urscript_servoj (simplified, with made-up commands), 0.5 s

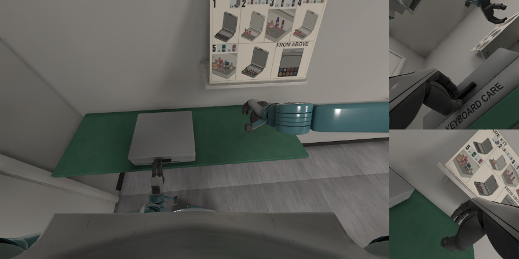R joints 98 58 -114 134 -154 69 -86, 455 -213 264, 20 0 -98, 98 1 20, 49, tips 15 15 125, 21 79 125, 4 79 125. L joints 12 13 -82 44 -105 -106 148, 355 168 56, 99 8 -10, -10 -1 -100, 10, tips 15 -34 123, 21 -59 125, 5 -60 125. Torso joints 395. Base. Camera 114 0 662, 59 0 -81, 0 -100 0
right: servoj([1.7153, 1.0112, -1.9920, 2.3332, -2.6868, 1.2102, -1.5003])
right: rq_move(124)
right: set_thumb([0.015, 0.015, 0.125])
right: set_index([0.021, 0.079, 0.125])
right: set_middle([0.004, 0.079, 0.125])
left: servoj([0.2070, 0.2339, -1.4236, 0.7705, -1.8244, -1.8567, 2.5756])
left: rq_move(227)
left: set_thumb([0.015, -0.034, 0.123])
left: set_index([0.021, -0.059, 0.125])
left: set_middle([0.005, -0.060, 0.125])
set_torso([0.395])
set_base([0.000, 0.000, 0.0000])

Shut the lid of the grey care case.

right: servoj([1.7151, 1.0107, -1.9921, 2.3321, -2.6867, 1.2095, -1.5005])
left: servoj([0.2087, 0.2323, -1.4230, 0.7678, -1.8234, -1.8554, 2.5774])
left: rq_move(74)
left: set_thumb([0.015, -0.009, 0.125])
left: set_index([0.020, -0.098, 0.123])
left: set_middle([0.004, -0.089, 0.125])
